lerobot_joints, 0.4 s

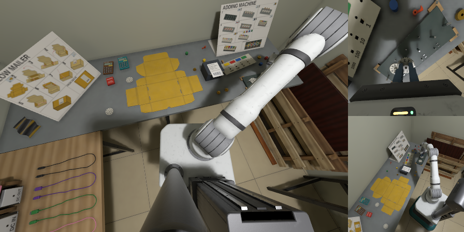R joints 46 51 74 0 56 -20, 515 -476 78, 0 1 -100, -45 -89 -1, 14. Torso joints 491. Base. Camera -20 149 696, 36 -1 -93, -1 -100 0
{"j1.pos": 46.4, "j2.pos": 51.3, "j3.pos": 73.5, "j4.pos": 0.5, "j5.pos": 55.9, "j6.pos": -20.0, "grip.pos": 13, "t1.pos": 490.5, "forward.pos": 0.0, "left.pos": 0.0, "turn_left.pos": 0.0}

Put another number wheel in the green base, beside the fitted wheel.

{"j1.pos": 46.4, "j2.pos": 51.5, "j3.pos": 73.8, "j4.pos": 0.5, "j5.pos": 55.3, "j6.pos": -20.0, "grip.pos": 0, "t1.pos": 490.5, "forward.pos": 0.0, "left.pos": 0.0, "turn_left.pos": 0.0}
